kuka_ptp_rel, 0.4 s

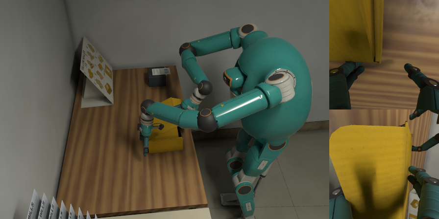R joints 80 26 -83 113 36 -92 104, 426 29 114, 59 4 -81, 81 3 59, 109, tips 0 -64 147, 12 62 148, -12 62 148. L joints 78 35 -72 63 75 -75 -42, 595 145 72, 14 1 -99, -5 100 0, 89, tips 0 54 146, 12 -52 146, -12 -53 147. Torso joints 483. Base. Camera 548 1348 1238, -4 -78 -62, -100 7 -3

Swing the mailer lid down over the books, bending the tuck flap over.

R: PTP_REL {A1 1.66, A2 1.31, A3 5.62, A4 -7.07, A5 11.23, A6 3.81, A7 -9.19}
R: GRIP(95.5)
L: GRIP(91.2)
L: SET_index({index_x 0.0, index_y -0.9, index_z 0.2})
